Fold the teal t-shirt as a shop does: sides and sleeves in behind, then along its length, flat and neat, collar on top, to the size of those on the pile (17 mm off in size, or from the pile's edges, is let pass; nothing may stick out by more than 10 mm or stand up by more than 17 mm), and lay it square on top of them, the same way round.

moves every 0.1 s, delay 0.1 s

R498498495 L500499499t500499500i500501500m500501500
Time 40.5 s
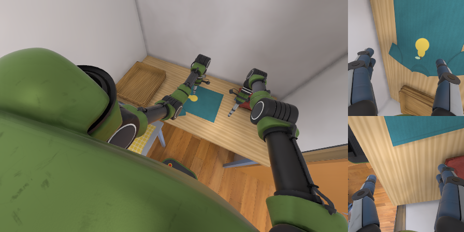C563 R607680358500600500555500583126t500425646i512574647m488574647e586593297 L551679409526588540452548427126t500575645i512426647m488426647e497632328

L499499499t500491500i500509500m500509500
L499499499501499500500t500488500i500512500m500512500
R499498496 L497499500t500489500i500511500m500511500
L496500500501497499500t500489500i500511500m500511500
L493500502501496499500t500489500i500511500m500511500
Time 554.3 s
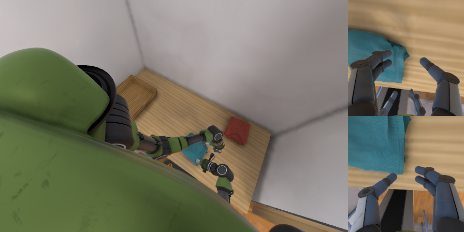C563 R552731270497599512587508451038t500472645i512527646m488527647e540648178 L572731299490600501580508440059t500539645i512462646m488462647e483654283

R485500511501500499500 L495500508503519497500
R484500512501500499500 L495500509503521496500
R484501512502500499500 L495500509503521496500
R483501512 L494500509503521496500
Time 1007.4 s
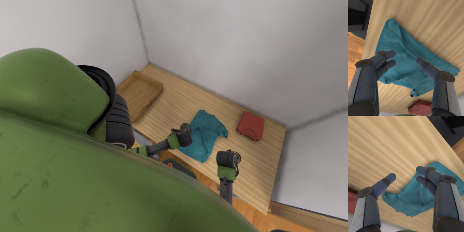C563 R580703274502600505402503481042t500470645i512529647m488529646e546651183 L518703315505600504516495599042t500530645i512471647m488471646e430652266

hold
L506500500
hold
hold
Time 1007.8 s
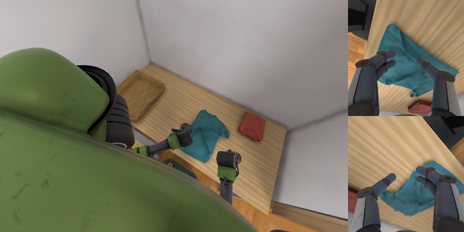C563 R582702274503600505402504481042t500470645i512529647m488529646e549651183 L520703315505600504516495599042t500530645i512471647m488471646e433652266

hold
hold
hold
hold
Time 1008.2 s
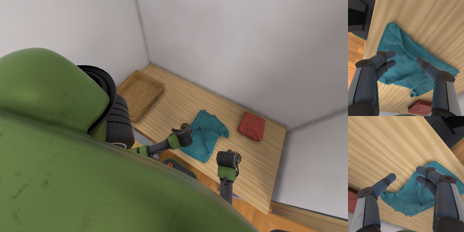C563 R582702274503600505402504481042t500470645i512529647m488529646e549651183 L521703315505600504516495599042t500530645i512471647m488471646e434652266

hold
R500501500t500501500i500499500m500499500 Lt500492500i500509500m500508500
R498501500t500507499i500495499m500495499 L500501499500501500500t500497500i500502500m500502500
R495503500500499500500t500502500i500499500m500499500 L499502497500502500500t500490497i500508498m500508498
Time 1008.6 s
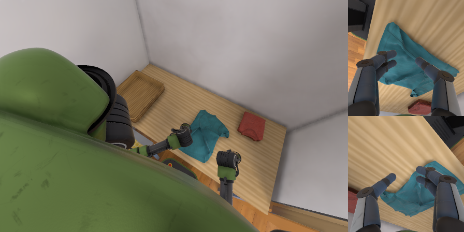C563 R582702274503600505402504481042t500470645i512529647m488529646e549651183 L520703315505600504516495599035t500527646i512474647m488474646e434652266

R491505499t500508498i500494499m500494499 L498504495499503500500t500495500i500505500m500505500
R487508499500498501500t500499501i500499501m500499501 L498506493499504500500m500504500
R484510500500498501500t500503500i500497500m500498500 L498508492499505501500i500503501m500503501
R482512500499497501500t500497501i500501501m500501501 L498510491499506501500t500495499i500505499m500504500
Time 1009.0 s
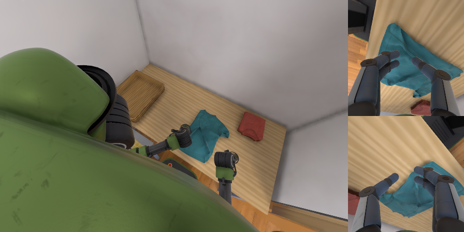C563 R579704274503600505402503480033t500475645i512525646m488525646e550651182 L520705313505600503520496598025t500521645i512479647m488479646e433652266

R481513500499497501500i500501500m500501500 L498510490499507501500t500487495i500510496m500510497
R480513500500497502500 L498510490498507500500t500500501i500501500m500501500
R480513500500497502500 L498510490498506500500t500504502i500497501m500498501
R480513500 L497510490498506500500
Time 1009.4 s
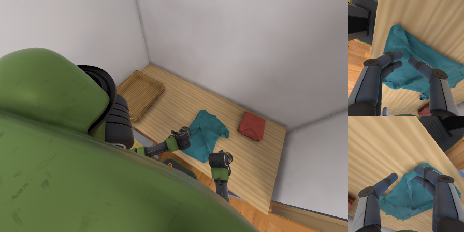C563 R572709274501600504403502476035t500473645i512526647m488526646e554651181 L520709310504600501528497596013t500515644i512485645m488485645e430651266

R480513500499497501500 L497511490499507501500
R480513501499497501500 L498510490499507501500
R481513501500497502500 L498511490499507501500
R482514500500498502500 L498512491499506500500
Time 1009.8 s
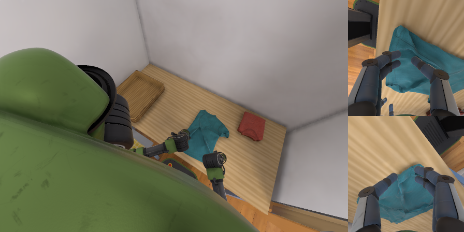C563 R565714274500600503404501473036t500473645i512526647m488526646e558651182 L519713306503600499536499593021t500520646i512481646m488482647e428650266

R485515500500498501500 L498514492499505501500
R489518500499498500500 L499516494
R493520500498499500500 L499519495500502501500
R497522500 L500521497501501501500
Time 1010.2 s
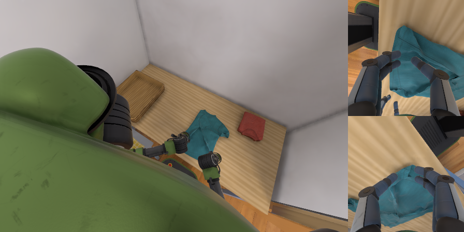C563 R561719274499600503404500471036t500473645i512526647m488526646e560652184 L518717304502600499540500592021t500520646i512481646m488482647e427650267

R498522500498500500500 L500521497501500502500
R499519500499500499500 L500518498
R499514500 L500514498501500501500
R499509500 L500509499
